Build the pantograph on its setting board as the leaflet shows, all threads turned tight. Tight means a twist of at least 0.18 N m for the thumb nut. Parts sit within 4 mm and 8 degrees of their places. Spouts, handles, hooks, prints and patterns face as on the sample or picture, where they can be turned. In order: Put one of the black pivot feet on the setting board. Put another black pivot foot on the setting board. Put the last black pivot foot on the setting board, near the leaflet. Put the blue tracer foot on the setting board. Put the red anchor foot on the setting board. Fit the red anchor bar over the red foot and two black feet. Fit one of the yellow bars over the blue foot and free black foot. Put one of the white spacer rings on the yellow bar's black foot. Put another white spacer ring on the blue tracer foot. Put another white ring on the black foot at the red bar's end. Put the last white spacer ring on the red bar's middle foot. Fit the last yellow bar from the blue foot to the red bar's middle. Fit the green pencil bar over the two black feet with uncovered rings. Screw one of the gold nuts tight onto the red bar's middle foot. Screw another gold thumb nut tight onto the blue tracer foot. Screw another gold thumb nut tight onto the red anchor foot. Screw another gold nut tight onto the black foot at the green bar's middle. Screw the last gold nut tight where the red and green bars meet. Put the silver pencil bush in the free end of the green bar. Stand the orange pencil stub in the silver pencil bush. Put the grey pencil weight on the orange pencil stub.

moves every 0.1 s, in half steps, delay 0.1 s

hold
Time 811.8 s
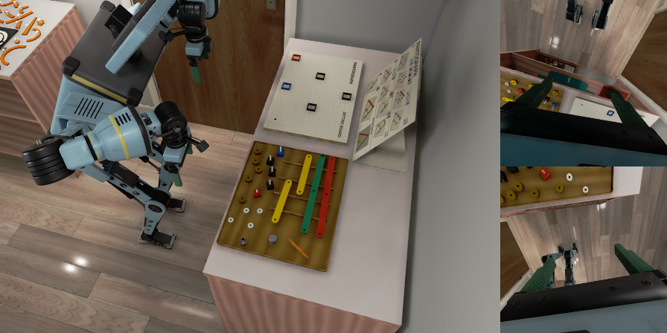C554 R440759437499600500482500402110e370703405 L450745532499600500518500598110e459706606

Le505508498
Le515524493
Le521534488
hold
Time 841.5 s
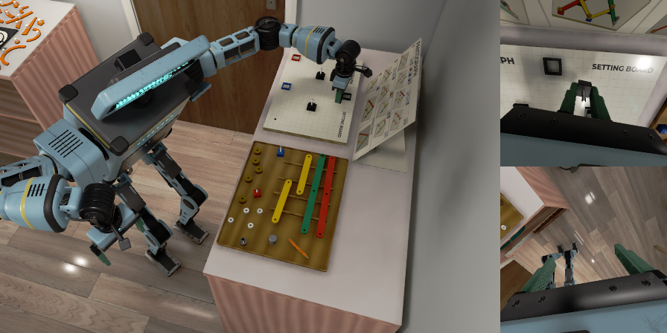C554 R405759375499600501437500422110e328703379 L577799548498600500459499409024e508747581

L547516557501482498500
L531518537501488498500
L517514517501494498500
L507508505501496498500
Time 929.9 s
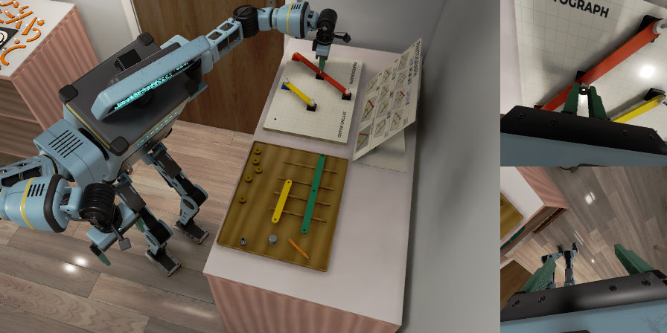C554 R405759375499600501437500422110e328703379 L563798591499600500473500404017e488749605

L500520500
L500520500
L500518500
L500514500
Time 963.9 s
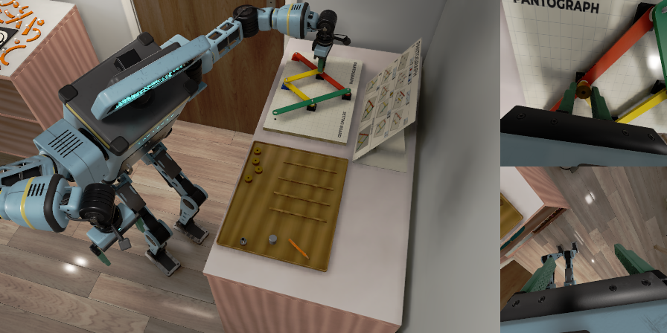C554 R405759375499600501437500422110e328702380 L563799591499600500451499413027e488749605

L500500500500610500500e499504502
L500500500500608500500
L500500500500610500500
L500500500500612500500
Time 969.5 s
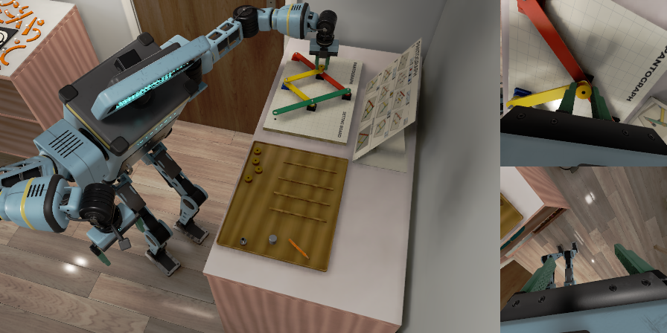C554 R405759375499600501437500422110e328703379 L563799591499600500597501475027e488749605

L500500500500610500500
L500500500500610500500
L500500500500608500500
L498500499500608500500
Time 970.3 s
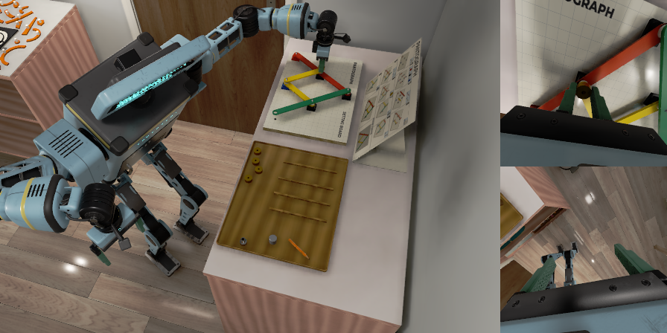C554 R405759375499600501437500422110e328703379 L564799591499600500469500405027e488749605

L498500499500610500500
L500500500500610500500
L500500500500610500500e502506501
L499500502500610500500
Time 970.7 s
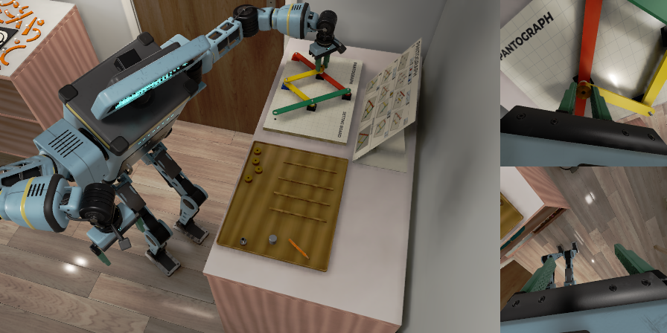C554 R405759375499600501437500422110e328703379 L563799591499600500409499459027e488749605

L499500502500610500500
L500500500500608500500
L500500500500608500500
L500500500500610500500
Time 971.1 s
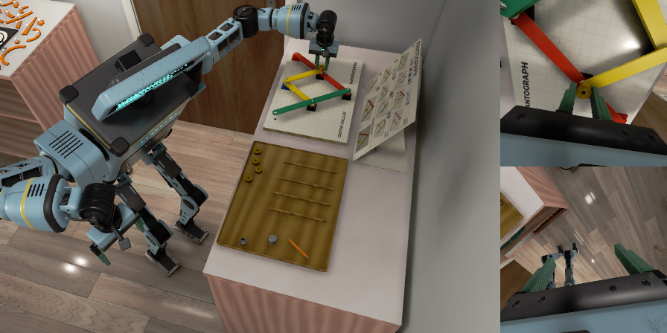C554 R405759375499600501437500422110e328703380 L563799591499600500408499539027e488749605

L500500500500610500500
L500500500500608500500
L500500500500610500500
Re501500498 L500500500501602498500e500506500
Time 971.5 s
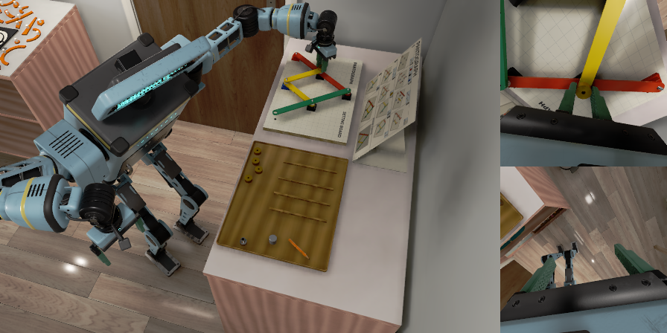C554 R405759375499600501437500422110e328703380 L563799591499600500466500594027e488749605

L500500500500564500500
L500500500500524500500
hold
hold
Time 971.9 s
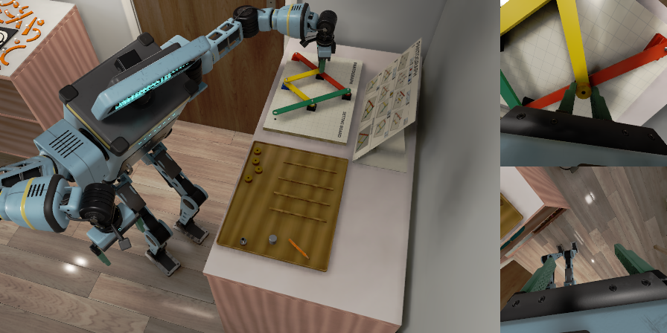C554 R405759375499600501437500422110e328703379 L563800591499600500505500600027e488750605

L500500500500494500510
L500500500500484500508
L500500500500450500500
L500500500500414500500
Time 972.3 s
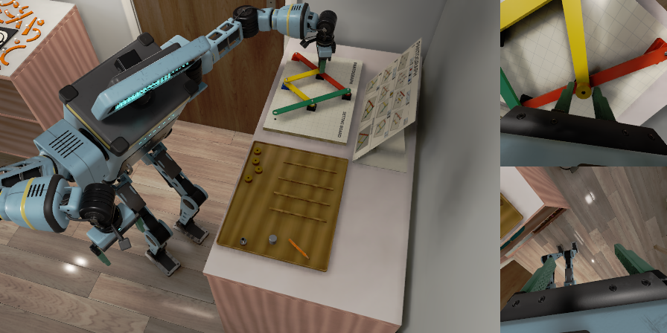C554 R405759375499600501437500422110e328703379 L563800591499600500495500600035e488750605

L500500500500396500500
L500500500500394500500
L500500500500394500500
L500500500500394500500
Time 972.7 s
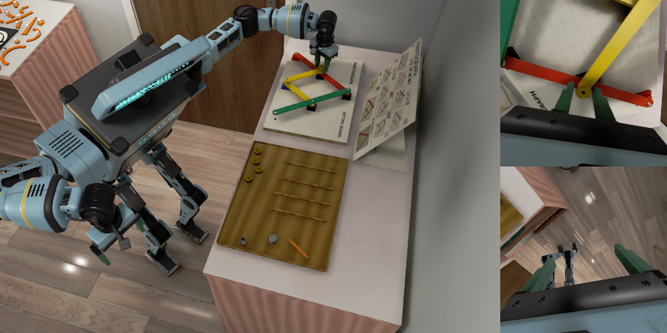C554 R405759375499600501437500422110e328703379 L563800591499600500427499568035e488749605

L500500500500394500500
L500500500500392500500
Re501500498 L500500500500392500500e500506500
L500498500500392500500
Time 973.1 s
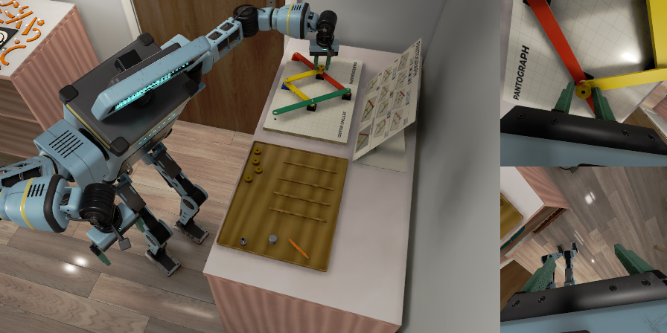C554 R405759375499600501437500422110e328703379 L563800591499600500400499495035e488749605

L503498499500392500500
L500502500500394500500
L500500500501394498500
L500500500500394500500
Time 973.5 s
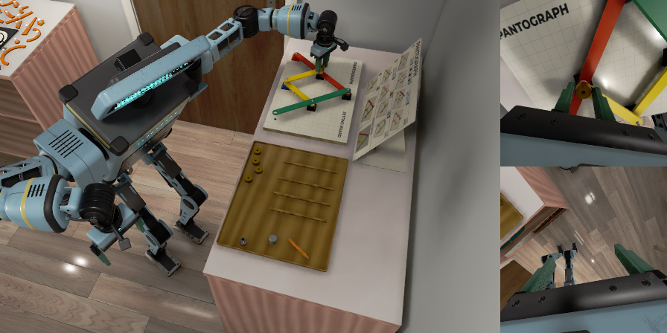C554 R405759375499600501437500422110e328703379 L563800591499600500435499424035e488749605

L500500500500394500500
L500500500500392500500
L500500500500392500500
Re500500500 L500500500500392500500e500506500
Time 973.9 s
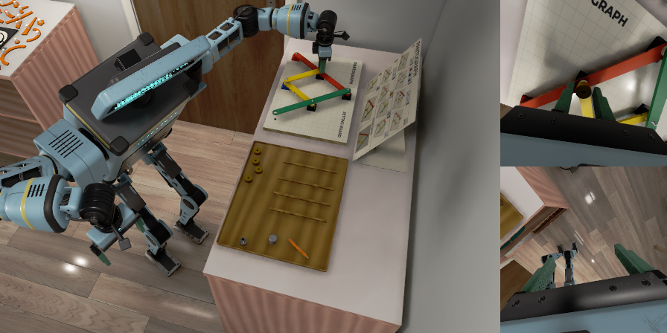C554 R405759375499600501437500422110e328703379 L563799591499600500509500400035e488749605

L500500500500392500500
L500500500500394500500
L500500500500394500500
L500500500500394500500
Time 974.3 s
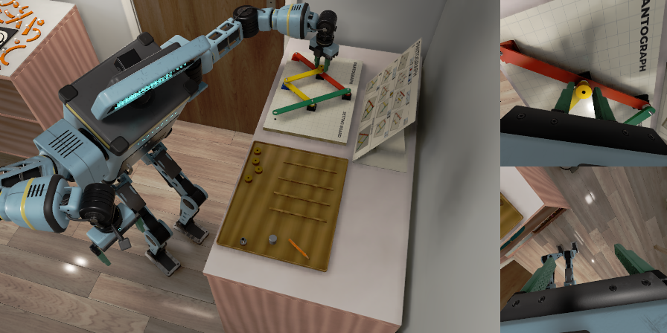C554 R405759375499600501437500422110e328703379 L563800591499600500578501438035e488749605

L500500500500392500500
L500500500500392500500
L500500500500392500500
L500500500500394500500
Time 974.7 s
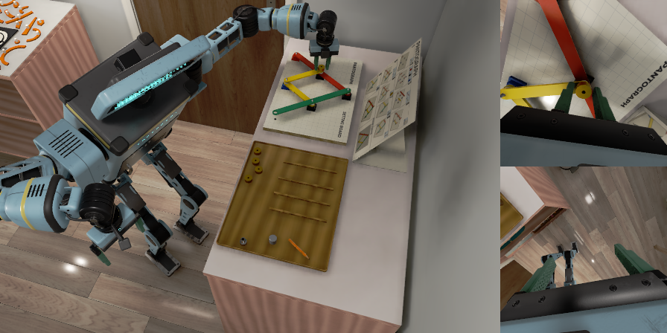C554 R405759375499600501437500422110e328703379 L563799591499600500599501513035e488749605

L500500500499392502500
L500500500499400502489e502506501
Re501494504 L500500500500428500500
L500500500500468500500
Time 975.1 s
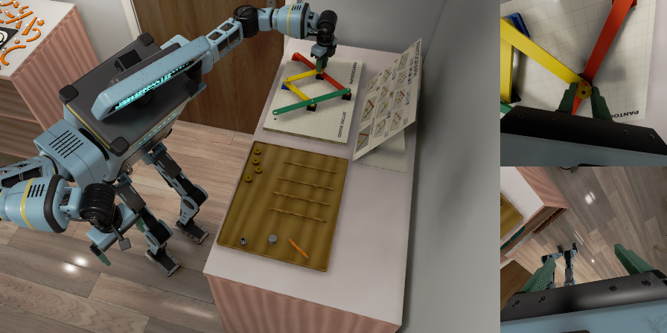C554 R405759375499600501437500422110e328704379 L563799591499600500563501577028e488749605

L500500500500528500500
L500500500500582500495
L500500500500606500500
Re500500500 L500500500500608500500e500506500
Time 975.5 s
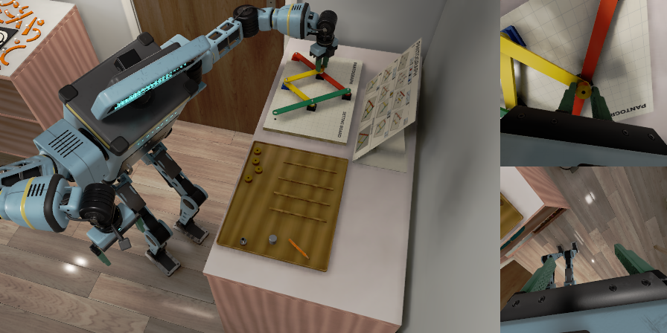C554 R405759375499600501437500422110e328703380 L563799591499600500584501554027e488749605

L500500500500608500500
L500500500500610500500
L500500500500608500500
L500500500500610500500
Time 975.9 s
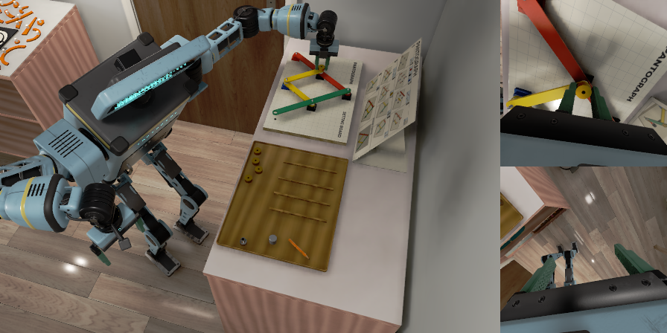C554 R405759375499600501437500422110e328703380 L563800591499600500597501476027e488749605

L500500500500610500500
L500500500498610499500
L500500500500610500500
L500500500500608500500
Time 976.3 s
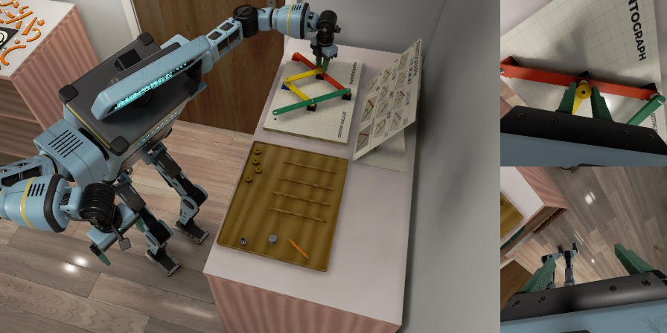C554 R405759375499600501437500422110e328703380 L563800591499600500548500412027e488749605

Re500500500 L500500500500610500500e500506500
L500500500500610500500
L500500500500610500500
L498500499500610500500
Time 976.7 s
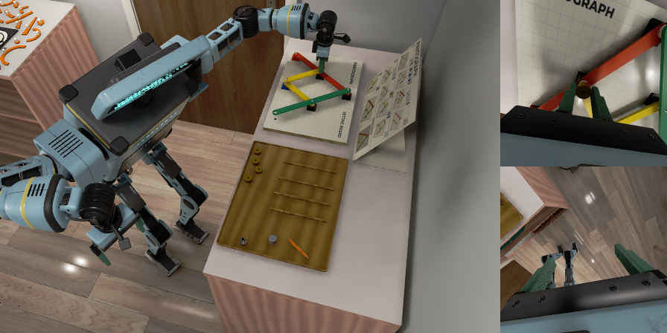C554 R405759375499600501437500422110e328703380 L563800591499600500468500405027e488750605

L500500500500610500500
L500500500500608500500
L500500500500608500500
L500500500500610500500
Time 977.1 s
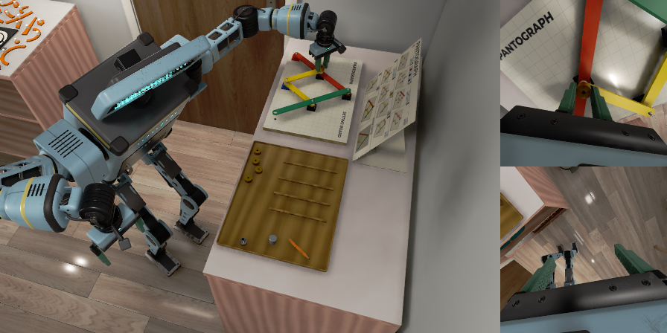C554 R405759375499600501437500422110e328703380 L563800591499600500409499458027e488749605

L500500500500610500500
Re500500500 L500500500500610500500e500506500
L500500500500610500500
L500500500500610500500
